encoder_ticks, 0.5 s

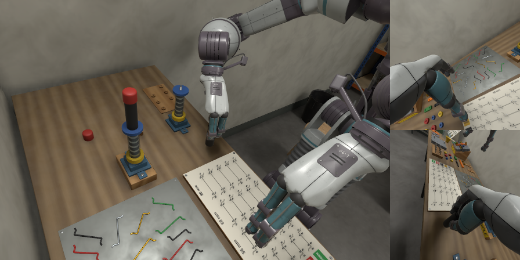R joints 17 53 -15 132 65 -71 -16, 457 -206 95, 0 0 -100, 52 85 0, 19, tips 22 38 153, 34 77 154, 9 79 155. L joints 65 47 -49 132 41 -99 62, 584 143 255, 0 0 -100, -100 0 0, 119, tips 21 13 152, 30 -130 154, 6 -130 154. Torso joints 539. Base. Camera 874 216 644, -46 -56 -69, -83 55 11
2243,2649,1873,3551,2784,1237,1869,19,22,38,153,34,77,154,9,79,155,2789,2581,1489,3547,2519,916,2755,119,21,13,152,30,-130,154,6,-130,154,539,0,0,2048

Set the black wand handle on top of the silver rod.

2292,2724,1988,3576,2908,1177,1943,3,24,61,146,32,66,151,8,68,150,2789,2581,1489,3548,2519,915,2755,119,21,13,152,30,-130,154,6,-130,154,539,0,0,2048
